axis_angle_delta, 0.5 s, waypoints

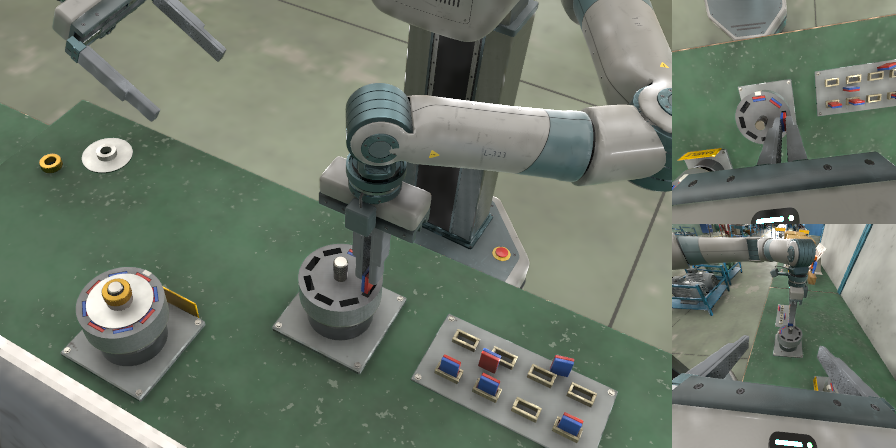R 627 -100 319, -4 86 -51, 100 1 -5, 128. L 647 209 143, 0 0 -100, -5 100 0, 9. Camera 1182 504 936, -55 -36 -75, -55 84 0

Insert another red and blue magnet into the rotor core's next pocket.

right position: 0.0 0.1 0.0; rotation: 0.35 -0.94 0.04 0.1
left position: 0.0 0.2 -1.4; rotation: 0.65 0.18 0.74 0.6; gripper: 0.0
